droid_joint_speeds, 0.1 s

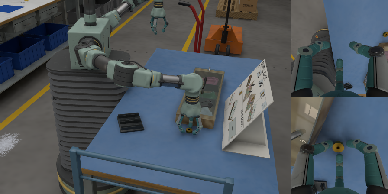R joints 101 55 -112 71 -106 94 -92, 548 -458 21, 2 3 -100, -21 -98 -4, 39, tips 0 -27 146, 24 14 147, -24 14 147. L joints 123 62 -93 116 -115 135 20, 376 318 230, 0 0 -100, 97 24 0, 55, tips 0 36 146, 31 -17 147, -31 -17 146. Torso joints 266. Base. Camera 406 -1612 831, -4 87 -49, 100 6 1

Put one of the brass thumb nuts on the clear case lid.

[0.00, 0.00, 0.00, 0.00, 0.00, 0.00, 0.00, 0.75, 0.000, 0.062, -0.002, -0.043, -0.023, -0.001, 0.044, -0.016, -0.004, 0.00, 0.00, 0.00, 0.00, 0.00, 0.00, 0.00, 0.61, 0.000, 0.000, 0.000, 0.000, 0.000, 0.000, 0.000, 0.000, 0.000, 0.000, 0.000, 0.000, 0.00]
